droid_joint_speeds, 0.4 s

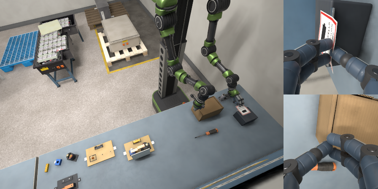R joints -6 21 90 -21 -107 -103, 583 -156 186, -8 33 -94, -21 92 34, 0, tips 0 -6 145, 12 4 146, -12 3 146. L joints 2 4 80 3 -54 -6, 669 229 83, 94 -4 -34, -34 1 -94, 0, tips 0 8 144, 12 -5 147, -12 -6 146. Torso joints 783. Base. Camera 957 -722 1196, -56 16 -82, 38 92 -7

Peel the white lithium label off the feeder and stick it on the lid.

[0.00, 0.01, -0.02, 0.00, 0.01, 0.00, 1.00, 0.000, 0.000, 0.000, 0.000, 0.000, 0.000, 0.000, 0.000, 0.000, -0.01, -0.21, 0.51, -0.02, -0.31, 0.03, 1.00, 0.000, 0.004, 0.003, 0.000, -0.005, 0.002, 0.000, -0.004, 0.002, 0.000, 0.000, 0.000, 0.000]
